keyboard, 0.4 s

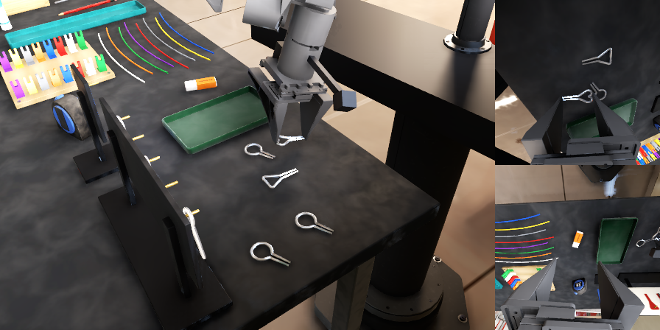R -82 287 795, -18 98 -11, 42 -2 -91, 75. L 47 425 565, -27 96 2, -88 -24 -41, 54. Camera 453, -4 65 76, 100 5 0

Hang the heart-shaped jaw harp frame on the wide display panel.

L> a29 r42 s74 k14 j26 x10
